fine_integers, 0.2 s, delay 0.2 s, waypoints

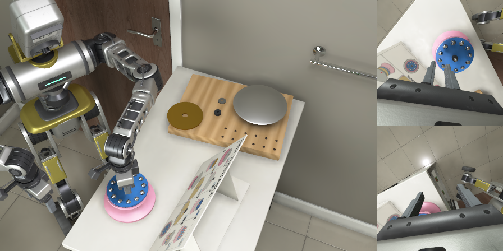R 443 -210 173, 0 0 -100, -93 -36 0, 82. L 541 31 173, 0 0 -100, -95 31 0, 22. Base. Camera 1226 -179 1307, -53 34 -77, 55 84 -1
44293,-21002,17286,-25939,17697,6,8242,54098,3117,17289,-18386,25461,-41,2237,0,0,0

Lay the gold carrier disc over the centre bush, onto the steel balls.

44263,-21030,17271,-25937,17698,5,8242,54102,3124,17258,-18190,25477,58,2183,0,-1,366
